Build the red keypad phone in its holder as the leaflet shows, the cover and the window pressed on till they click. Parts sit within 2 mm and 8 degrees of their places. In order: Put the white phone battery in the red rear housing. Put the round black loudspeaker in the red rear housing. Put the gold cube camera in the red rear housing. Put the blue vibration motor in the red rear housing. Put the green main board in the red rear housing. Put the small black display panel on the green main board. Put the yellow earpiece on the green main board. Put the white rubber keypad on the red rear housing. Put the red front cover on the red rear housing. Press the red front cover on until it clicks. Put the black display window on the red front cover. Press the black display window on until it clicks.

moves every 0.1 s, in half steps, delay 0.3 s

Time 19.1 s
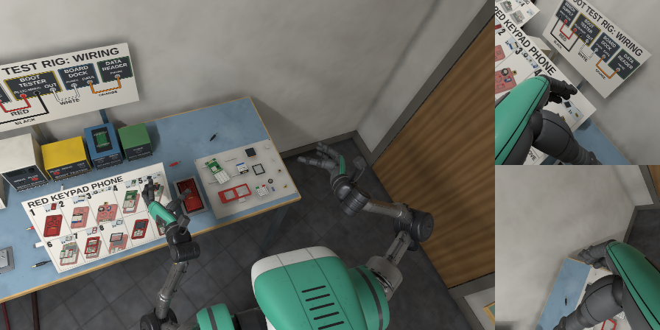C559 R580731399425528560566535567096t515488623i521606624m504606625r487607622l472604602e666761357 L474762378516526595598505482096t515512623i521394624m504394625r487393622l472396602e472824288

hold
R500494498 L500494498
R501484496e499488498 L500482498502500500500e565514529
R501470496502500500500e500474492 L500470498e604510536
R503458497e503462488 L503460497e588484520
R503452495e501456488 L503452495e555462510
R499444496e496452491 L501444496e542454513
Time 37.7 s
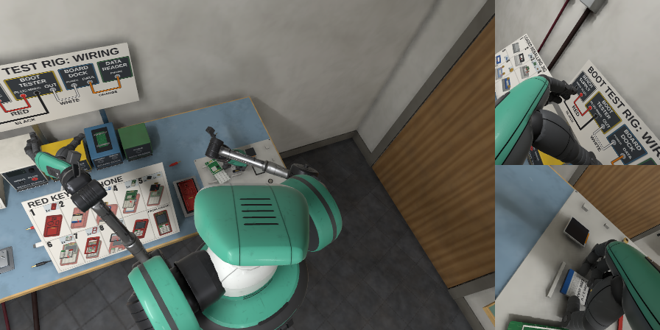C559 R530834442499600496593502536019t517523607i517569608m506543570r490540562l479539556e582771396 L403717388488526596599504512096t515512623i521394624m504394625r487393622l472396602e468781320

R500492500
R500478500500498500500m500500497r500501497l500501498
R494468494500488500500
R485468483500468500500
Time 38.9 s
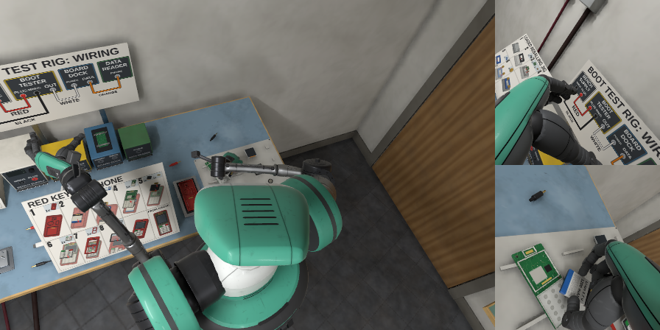C559 R518826428503600498521502598019t517523607i517569608m506545562r490543556l478542551e595764399 L403717388488526596599504512096t515512623i521394624m504394625r487393622l472396602e468781320

R460500456500408504500e532468508
R460500456500408504500e526468509
R458498456500408504500
R458498456498408504500
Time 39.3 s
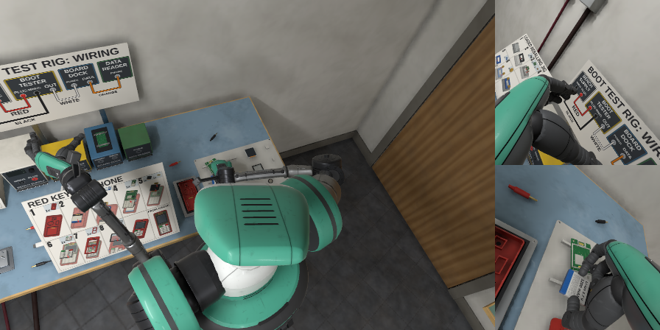C559 R510826419503600500462501593019t517523607i517569608m506545562r490543556l478542551e602758400 L403717388488526596599504512096t515512623i521394624m504394625r487393622l472396602e468781320

R460498456498408502500
R460498458498408502500
R458498460498410504500
R458498460498412504500e452470538
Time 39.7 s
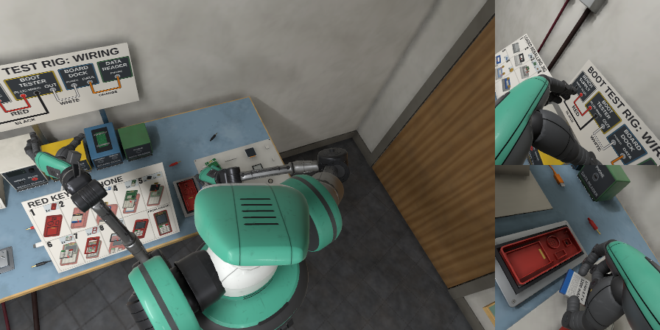C559 R500826408502600501408502540019t517523607i517569608m506545562r490543556l478542551e603752403 L404717388488526596599504512096t515512623i521394624m504394625r487393622l472396602e468781320

R462502464498420502500e442474535
R469508474498434502500
R479512481496454502500
R488510491498478500500
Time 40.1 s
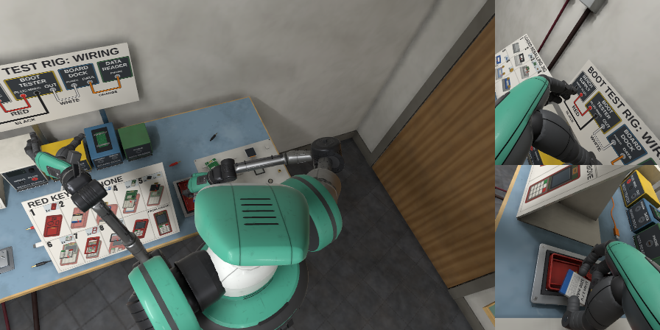C559 R493826401501600502401501485019t517523607i517569608m506545562r490543556l478542551e594747410 L403717388487526596599504512096t515512623i521394624m504394625r487393622l472396602e469781320

R496508498
hold
hold
hold
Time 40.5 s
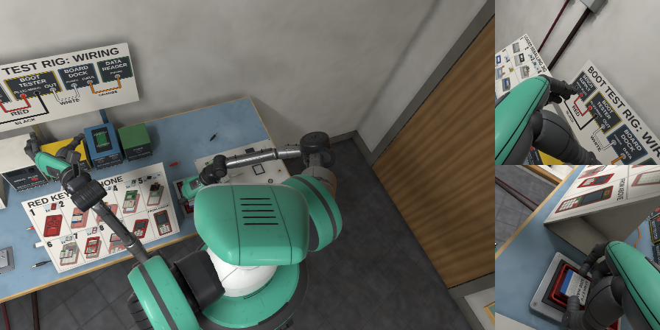C559 R490829398500600501407500464019t517523607i517569608m506545562r490543556l478542551e589747412 L403717388488526596599504512096t515512623i521394624m504394625r487393622l472396602e469781320

hold
R500502500494498498500
R500504500490498494500
R498504500492498496500
hold
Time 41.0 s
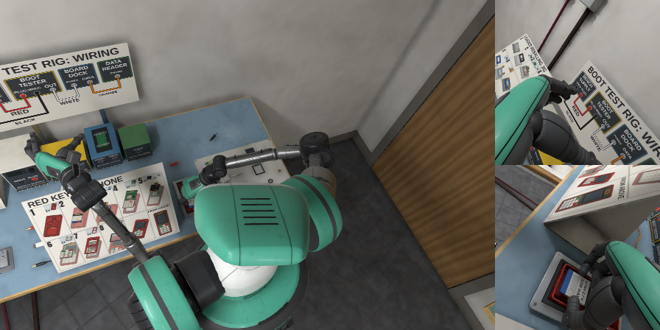C559 R490829398501600499407500464019t517523607i517569608m506545562r490543556l478542551e588748412 L403717388488526596599504512096t515512623i521394624m504394625r487393622l472396602e469781320

R500502498
hold
hold
hold
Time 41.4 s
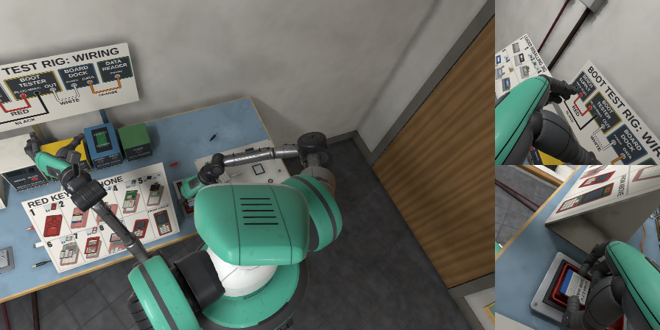C559 R490830398503600496407501463019t517523607i517569608m506545562r490543556l478542551e587748412 L403717388488526596599504512096t515512623i521394624m504394625r487393622l472396602e469781320

Rt500503499i501496499
Rt499500500i500499500
Rt500499500i500501500
Rt500498500i500502500
Rt500497500i500503500
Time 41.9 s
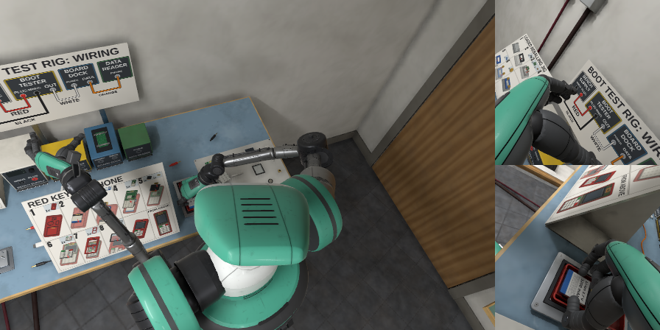C559 R490830398503600496407501463019t517523607i517569608m506545562r490543556l478542551e587748412 L403717388488526596599504512096t515512623i521394624m504394625r487393622l472396602e469781320

Rt500499500i500503500m500499504r500498504l501498502
Rm500498507l500499502
Rt500501499m500499508r500498507l500499504
Rm500499507l500499503
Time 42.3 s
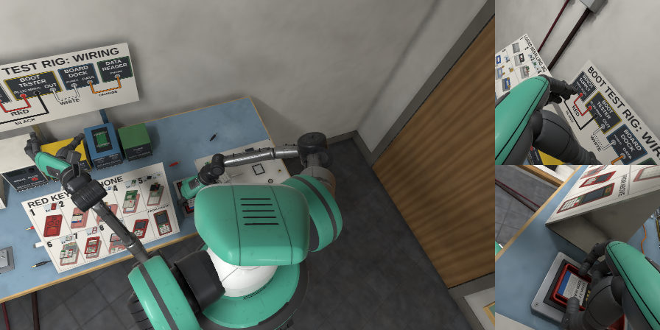C559 R490830398503600496407501463023t517520607i517572608m506545563r490543556l478542551e587748412 L403717388488526596599504512096t515512623i521394624m504394625r487393622l472396602e469781320

Ri500500499m500500505l501497504
Rr500500502l501498503
Rm500500502r500500502l501499504
Rr500500502
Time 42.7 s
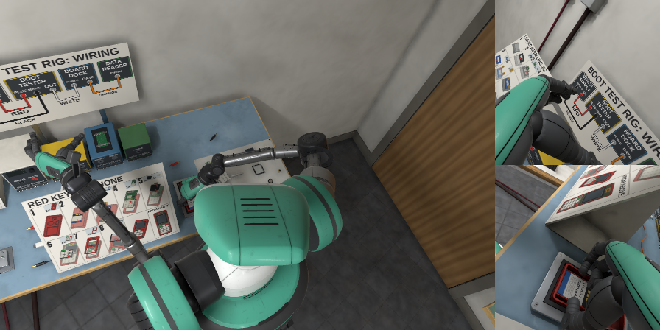C559 R490830398503600496407501463022t517521606i517572608m506543572r490541563l478540556e587748412 L403717388488526596599504512096t515512623i521394624m504394625r487393622l472396602e469781320

R502492500t500505500i500495500r500500502
R502480500
R516472507500506500500
R539474514498516500500i500498500
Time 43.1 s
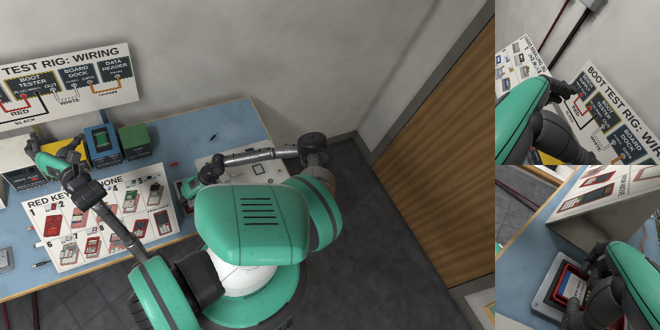C559 R490830398503600496407501463021t517522606i517572607m506543574r490541565l479539559e587748412 L403717388488526596599504512096t515512623i521394624m504394625r487393622l472396602e469781320

R569480527498528500500t500501500
R596488537496538500500t500497500
R612494543496544500500t500501499i500496499m500500499r500500499l500501499
R618500544496546500500t500499500i500499500m500501500r500499500l500501500
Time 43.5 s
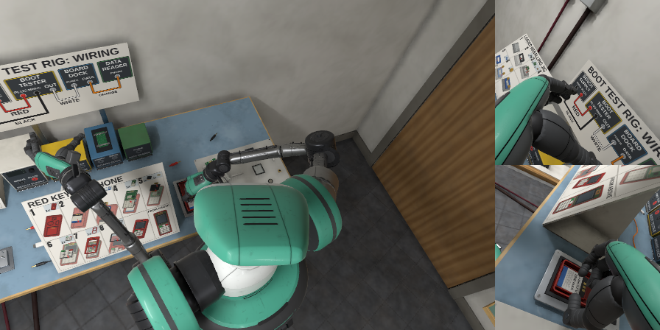C559 R498824401502600495403501474014t517526606i517567607m506543574r490541566l479539559e597744411 L403717388488526596599504512096t515512623i521394624m504394625r487393622l472396602e469781320

R616500544496546500500t500503499i500498499m500500499r500500499l500500499
R616500544496546502500t501501501i500501501m500500501r500500501l500500501
R616500546496546502500
R616502546496546502500
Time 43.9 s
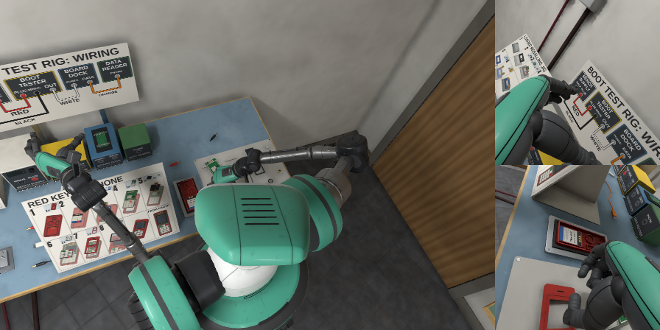C559 R523824410499600492400500507014t517526606i517566607m506544574r490540566l479539559e619733401 L404717388488526596599504512096t515512623i521394624m504394625r487393622l472396602e469781320

R616502546496546502500
R616502544496546502500
R604510539498540502500e526466463 Le500502500
R583520532498532502500e515486477
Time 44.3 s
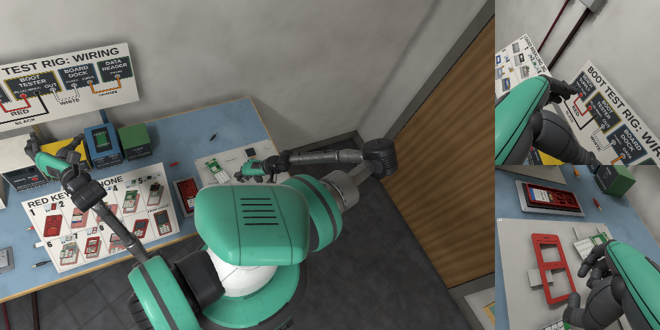C559 R548824420494599490409499541013t518527607i518566608m506543574r490540566l479539560e631721390 L403717388488526596599504512096t515512623i521394624m504394625r487393622l472396602e469781320

R555522523500520500500
R527518511500508500500
R506510504500502500500
hold
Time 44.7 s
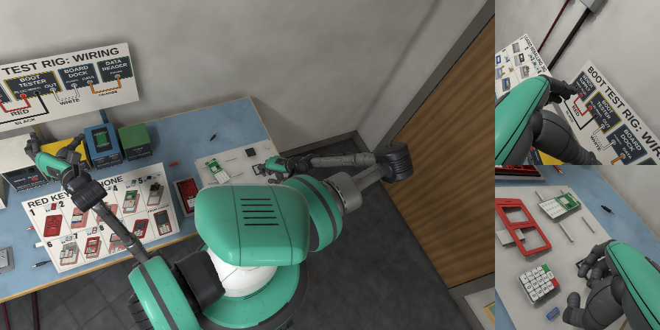C559 R566827427491599491421498562013t518527607i518566608m506543574r490540566l479539560e634716385 L404717388488526596599504512096t515512623i521394624m504394625r487393622l472396602e468781320

hold
hold
R502508498
R502518498500498500500e500518500 Le500500498
R500520500e500522500 Le500500498
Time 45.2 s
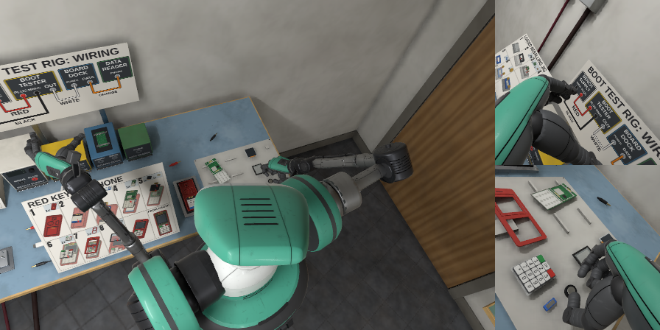C559 R566828427491599491422498563013t518527607i518566608m506543574r490540566l479539560e634717386 L403717388488526596599504512096t515512623i521394624m504394625r487393622l472396602e468781320

R500516502e496516502
R502514500e496510502
R502510500
R500504500
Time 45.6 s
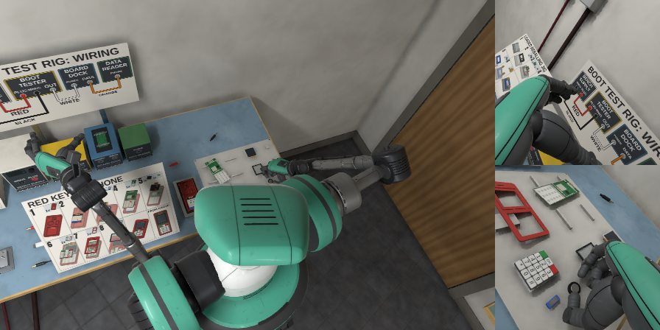C559 R567832427491599491421498562013t518527607i518566608m506543574r490540566l479539560e634720386 L404717388488526596599504512096t515512623i521394624m504394625r487393622l472396602e468781320

hold
hold
Rt500505500i501495500
hold
Ri500495500
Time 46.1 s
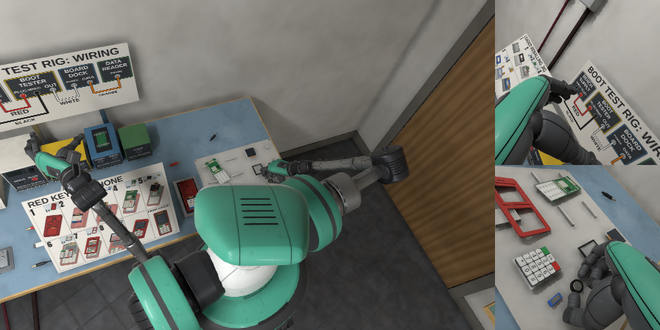C559 R567833427491599491421498562013t518527607i518566608m506543574r490540566l479539560e634721386 L403717388488526596599504512096t515512623i521394624m504394625r487393622l472396602e468781320

Rt500503500i500495500
Rt500499499i500499499
Rt500500498i501497498m500500499r500500499l500500499
Rt500503497i501495497m500500497r500500497l500500497
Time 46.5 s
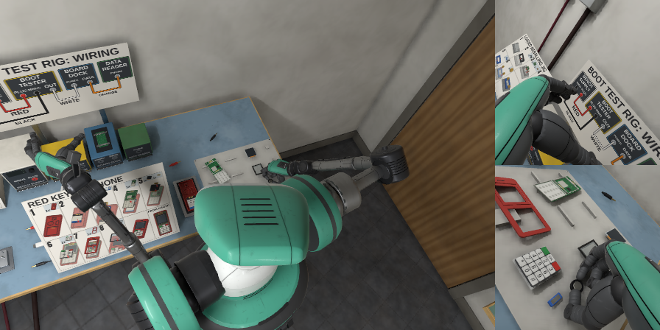C559 R567833427491599491421498562006t518531607i518562609m506543574r490540566l479539560e634721386 L403717388488526596599504512096t515512623i521394624m504394625r487393622l472396602e468781320

Rt501505497i501495497l501500497
Rt500505498m500500497r500500497
Rt500506497i501493497m500500497r500500497l501501498
Rm500500497r500500497l501500498
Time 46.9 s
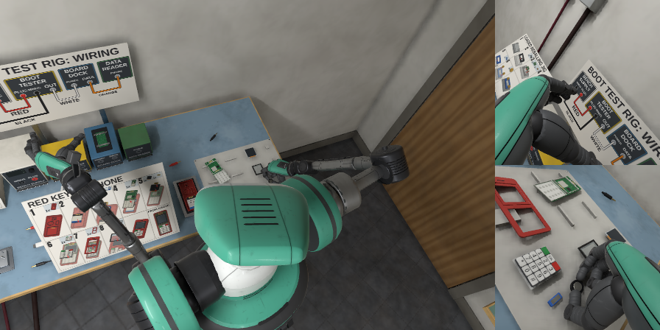C559 R567833427491599491421498562006t518531606i518561608m506543572r490540564l479539557e634721386 L403717388488526596599504512096t515512623i521394624m504394625r487393622l472396602e468781320

Rm500500497r500500497l500500498
Rm500500497r500500497l500500498
R500494500
R500482500m500500497r500501497l500501498e502484500 Le500500500
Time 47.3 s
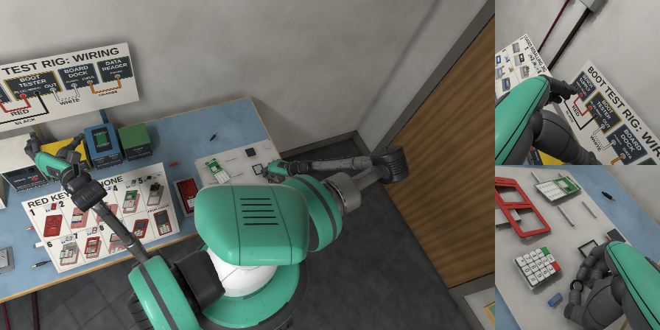C559 R567833427491599491421498562006t518531607i518561608m506543568r490540561l479540555e634721386 L403717388488526596599504512096t515512623i521394624m504394625r487393622l472396602e468781320

R500476498e502480496
R494480494498502498500e504488496
R484484497m500501498r499501498l500501498e502496498
R482492497e502504498 Le500502500
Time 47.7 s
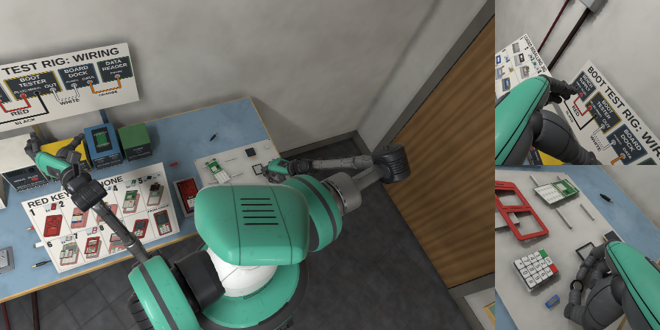C559 R567831427491599491421499562006t518531607i518561608m506543565r490541558l479541553e634719386 L403717388488526596599504512096t515512623i521394624m504394625r487393622l472396602e468781320

R480492497500504500500e502506498
R478492497502504500500
R480492495
R480490495500502500500
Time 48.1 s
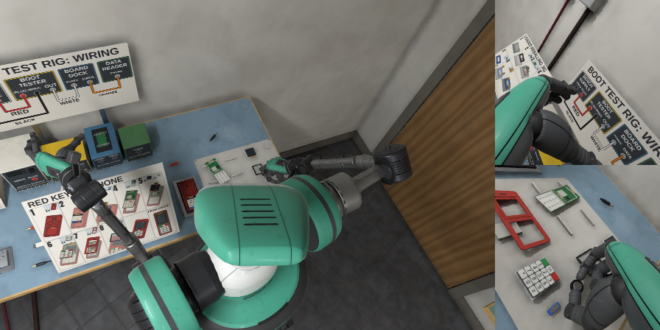C559 R563828426491599490422499563006t518531607i518561608m506544563r490542556l478541551e634719385 L403717388488526596599504512096t515512623i521394624m504394625r487393622l472396602e468781320

R464492490500504500500
R435494485500508500500
R413492482500510500500i501492496m500501499r500502500
R395492479500512500500
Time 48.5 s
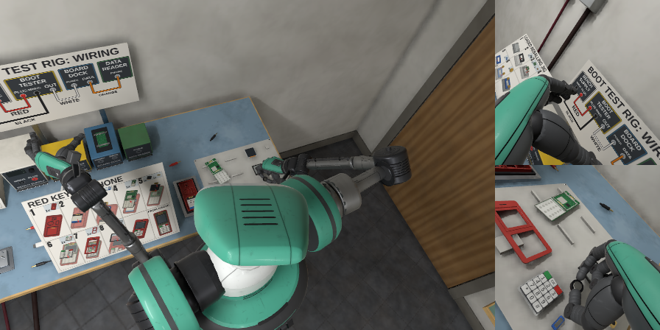C559 R558827425491599491423499564006t518531606i518561608m506544563r490542556l478542551e634721385 L404717388488526596599504512096t515512623i521394624m504394625r487393622l472396602e468781320

R381496476500512500500
R373498474500512500500e414534580
R371500472500514500500e406542572
R373500468500514500500e395546563
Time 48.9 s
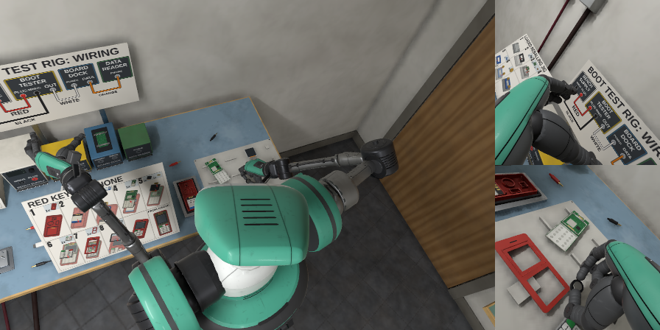C559 R536826420490599491429499570007t518531607i518561608m506545562r490543556l478542551e624725398 L404717388487526596599504512096t515512623i521394624m504394625r487393622l472396602e468781320

R373498472500514500500e385540557
R375500470500512500500e378540544
R375500472500512502500e376538530
R393506477500510502500e391536515
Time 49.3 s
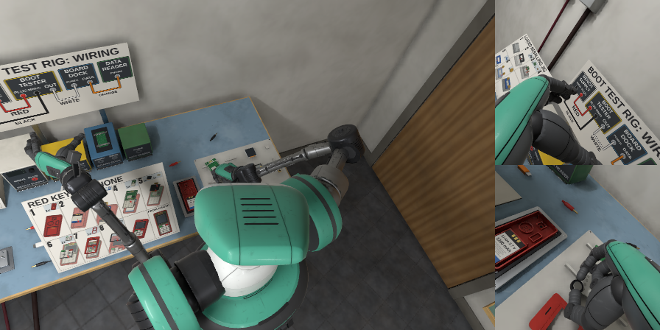C559 R508826414489599492436500577007t518531607i518561608m506545562r490543556l478541551e602734412 L404717388487526596599504512096t515512623i521394624m504394625r487393622l472396602e468781320

R417516482502508500500t499505497e412532504
R453518488502506500500
R482512495
hold
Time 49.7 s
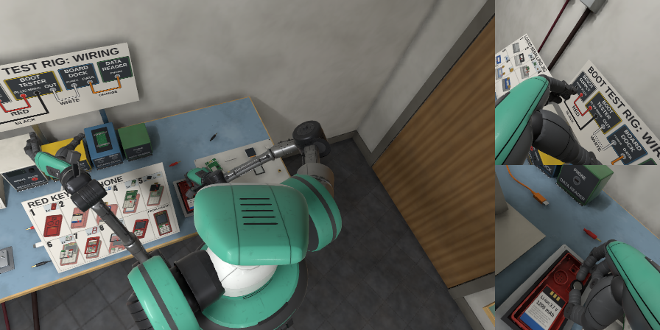C559 R483828409488599493443499582007t518531607i518561608m506545562r490543556l478541551e578742416 L403717388487526596599504512096t515512623i521394624m504394625r487393622l472396602e468781320

R502502500
hold
hold
R500502502
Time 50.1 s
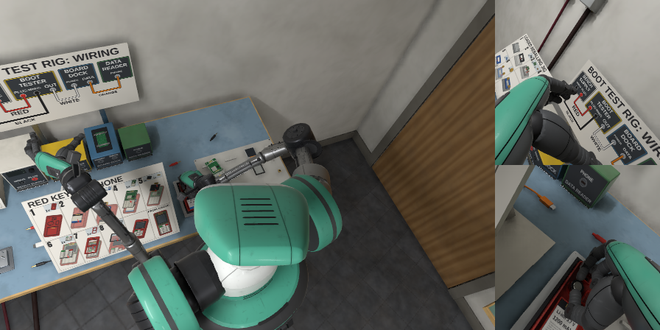C559 R483829409488599493443499582007t518531607i518561608m506545562r490543556l478541551e576743415 L404717388488526596599504512096t515512623i521394624m504394625r487393622l472396602e468781320

R500506502
R500508502
R500506500
hold
hold
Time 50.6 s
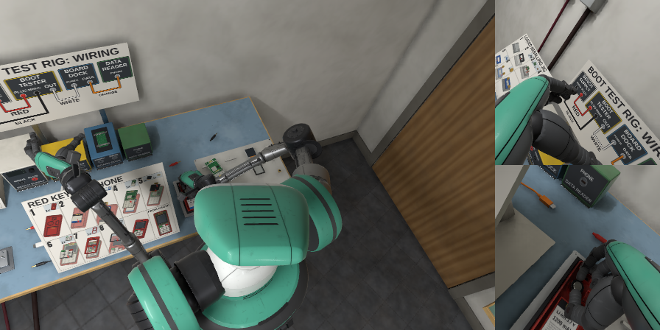C559 R483831409488599493443499582007t518531607i518561608m506545562r490543556l478541551e575744415 L403717388488526596599504512096t515512623i521394624m504394625r487393622l472396602e468781320

R500500500
hold
R500500500500498500500
hold
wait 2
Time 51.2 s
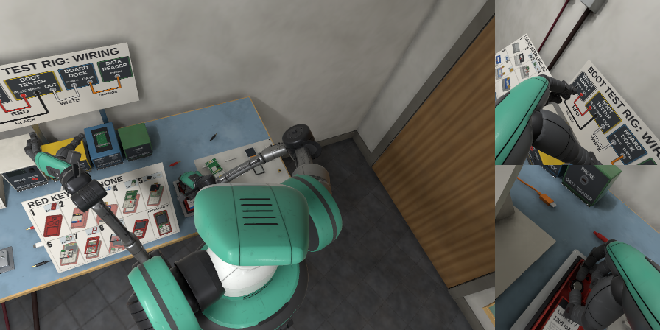C559 R482831409488599493443499582007t518531607i518561608m506545562r490543556l478541551e575744415 L403717388488526596599504512096t515512623i521394624m504394625r487393622l472396602e468781320

Rt500502499i501496498
Rt501500500i500499500
Rt500499500i500501500
Rt500498500i500502500
Rt500497500i500503500
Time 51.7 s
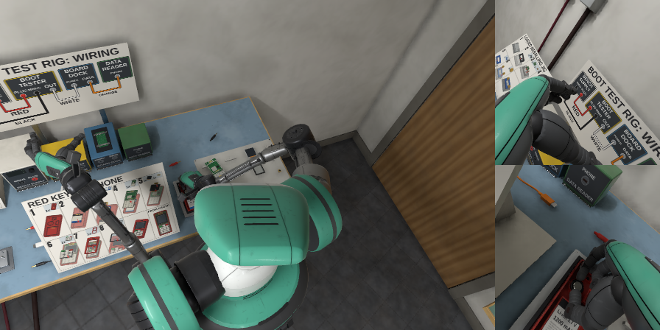C559 R482831409488599493443499582007t518531607i518561608m506545562r490543556l478541551e575744415 L403717388488526596599504512096t515512623i521394624m504394625r487393622l472396602e468781320

Rt500499500m500499504r500498503l500500502
Rm500498507r500499503l500499503
Rm500499508r500498506l501498506
Rm500499507r500499503l501498505
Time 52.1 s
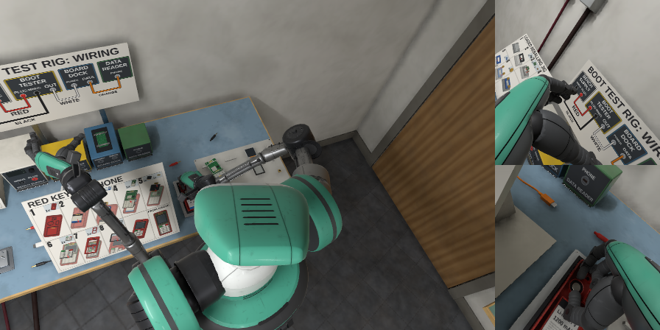C559 R482831409488599493443499582011t518529607i518564608m506545563r490543557l478541551e575744415 L403717388488526596599504512096t515512623i521394624m504394625r487393622l472396602e468781320

Rm500500505l500500503
Rr500500502l500500502
Rm500500502l500500502
hold
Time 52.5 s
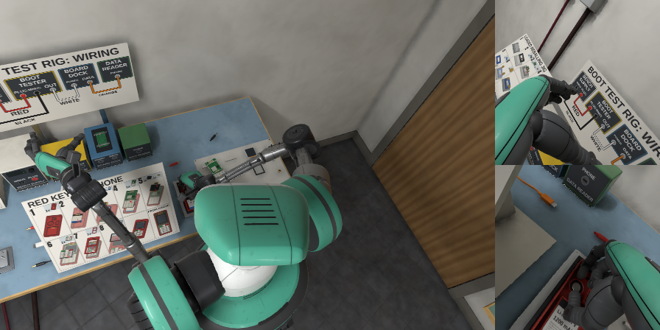C559 R482831409488599493443499582009t518529607i518564608m506543572r490541562l479539557e575744415 L403717388488526596599504512096t515512623i521394624m504394625r487393622l472396602e468781320

R500490500t500502499i500498499r500499503l501500502
R500474500t500504498i501496498m500500499r500499501l501500500
R516464505504494502500t500501499i500499499m500501500r500499502l500500501
R543466512508484506500t500503499i500497499m500500499r500499500l500500499
R575474522514472509500t500504499i500496499m500500497r500500497l500500497e596462495
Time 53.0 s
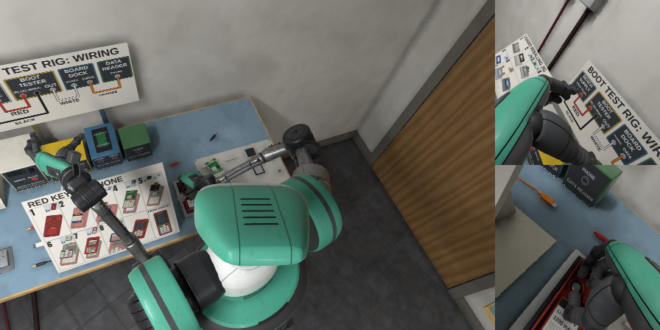C559 R482830409488599493443499582008t518530606i518563608m506543574r490541565l479539559e576743416 L403717388488526596599504512096t515512623i521394624m504394625r487393622l472396602e468781320

R603480529518462509500t500505498i501495498r500500497l501500497e623454480
R617488534520456505500t500499501i500502501m500500502r500500502l500500501e634454462
R620494536518452499500t499497502m500500502r500500502l500500502e625454450
R618500536516454493500m500500502r500500502e605452447
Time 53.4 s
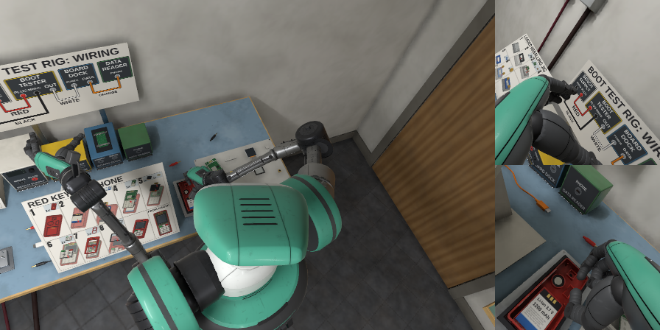C559 R494823413484599499431490572002t518534605i518559606m506543572r490540563l479539558e595736414 L403717388488526596599504512096t515512623i521394624m504394625r487393622l472396602e468781320

R612502535515456489500m500500501r500501501l500500501e585460446
R597502531511462488500
R565500521504474492500r500500501
R539500514502484494500
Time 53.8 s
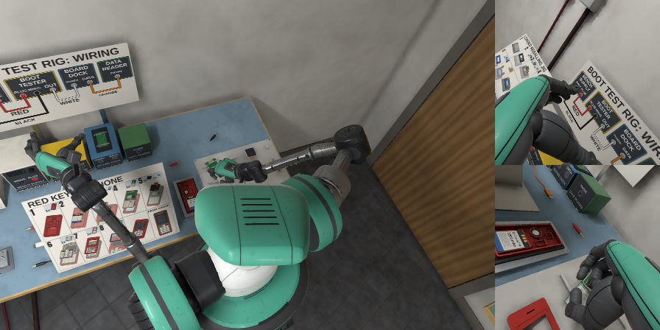C559 R523822422487599508409485539005t517532606i518562608m506543573r490540565l478539559e618726403 L404717388488526596599504512096t515512623i521394624m504394625r487393622l472396602e468781320

R529502511502488494500
R528502509502490494500
R528500509502490496500
R530500507502488496500
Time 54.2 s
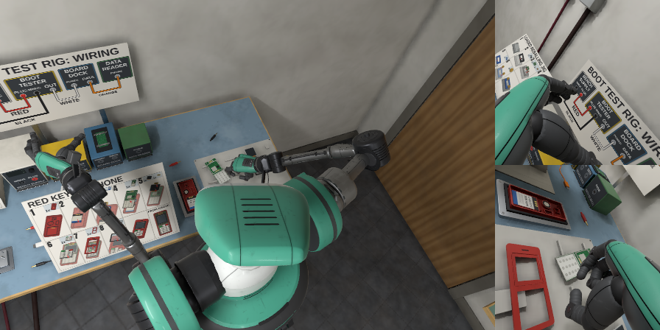C559 R533822425490599510404488525006t517532606i518562608m506543574r490540566l478539559e623722399 L404717388488526596599504512096t515512623i521394624m504394625r487393622l472396602e468781320

R530500507502488496500
R532500510502486496500
R541500514504482494500
R551498516504478494500
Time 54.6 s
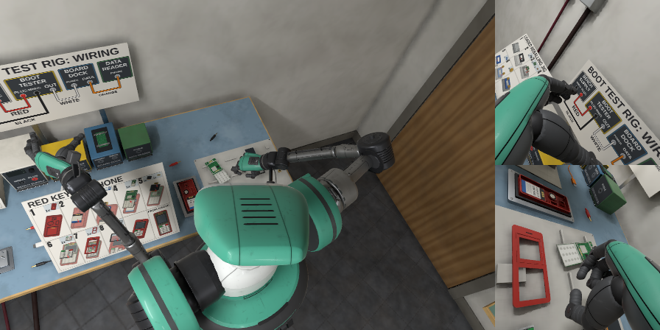C559 R539822427492599511402490518006t517532606i518562608m506543574r490540566l478539560e627722395 L403717388488526596599504512096t515512623i521394624m504394625r487393622l472396602e468781320

R555498517502476492500
R561500519500474492500e513500485
R585502528496466490500e506494496
R604506535490458490500e496492510
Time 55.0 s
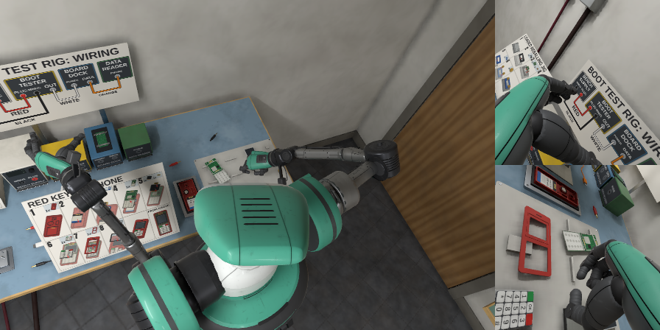C559 R551822431495599512400495502006t517532606i518562608m506543574r490540566l478539560e631724389 L403717388488526596599504512096t515512623i521394624m504394625r487393622l472396602e468781320

R596514535486462493500
R573520529486470497500
R539520518490482498500
R514516507494494498500e483504519
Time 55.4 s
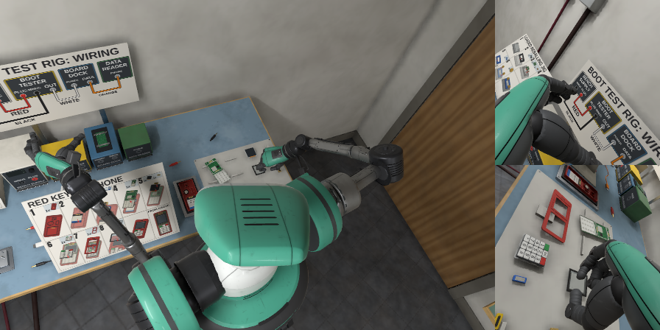C559 R568823436498600507402500479006t517532606i518562608m506543574r490540566l478539560e631723390 L403717388488526596599504512096t515512623i521394624m504394625r487393622l472396602e468781320

R502508500e494506506
Re498504500
hold
hold
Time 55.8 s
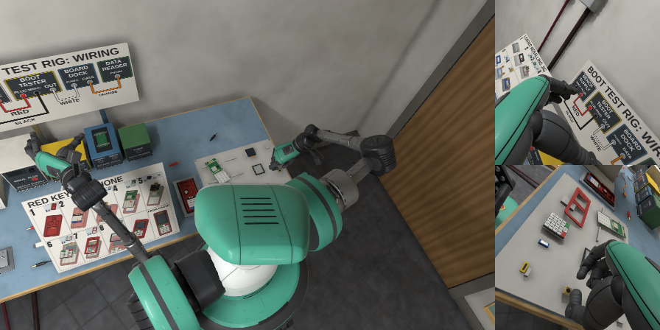C559 R575827439498600501405499469006t517532606i518562608m506543574r490540566l478539560e627723395 L403717389488526596599504512096t515512623i521394624m504394625r487393622l472396602e468781320

R502508500
R502518500
R502520500
R500518500
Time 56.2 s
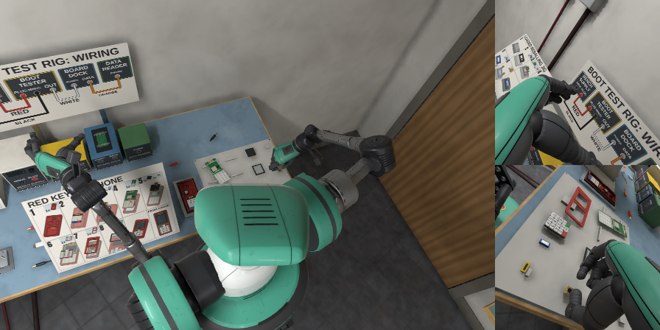C559 R575827439499600501405499469006t517532606i518562608m506543574r490540566l478539560e627723395 L404717388488526596599504512096t515512623i521394624m504394625r487393622l472396602e468781320

R500514500
R500508500
hold
hold
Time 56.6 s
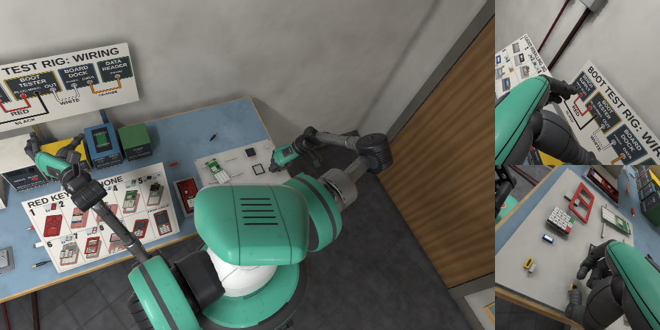C559 R576831439499600501405499469006t517532606i518562608m506543574r490540566l478539560e624724398 L403717388488526596599504512096t515512623i521394624m504394625r487393622l472396602e468781320

hold
Rt500505500i500495500
hold
Ri500495500
Ri500495500
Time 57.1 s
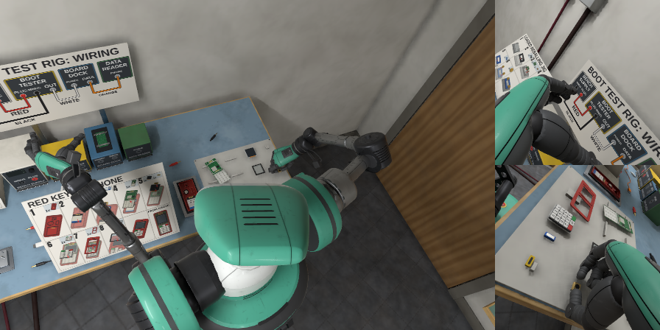C559 R576832439499600501405499469005t517533606i518562608m506543574r490540566l478539560e624724398 L403717388488526596599504512096t515512623i521394624m504394625r487393622l472396602e468781320

Rt500497499i500499499
Rt501500498i501497498m500500499r500500499l501500499
Rt501503497i501496497m500500497r500500497l501500497
Rt501506497i501494497
